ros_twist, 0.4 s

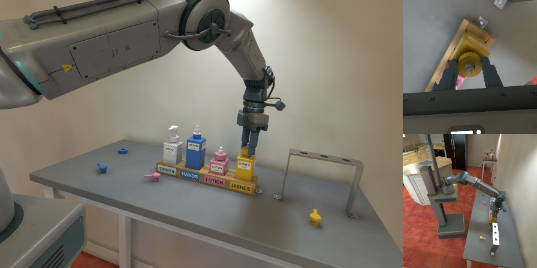R 558 -443 139, 0 1 -100, -93 -37 0, 37. Base. Camera -173 -338 367, 96 7 -26, 9 -99 8

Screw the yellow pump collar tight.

twist: {linear: {x: -0.004, y: -0.003, z: -0.001}, angular: {x: -0.02, y: 0.02, z: -1.98}}
gripper: {position: 0.029}
cmd_vel: {linear: {x: 0.000, y: 0.000}, angular: {z: 0.000}}
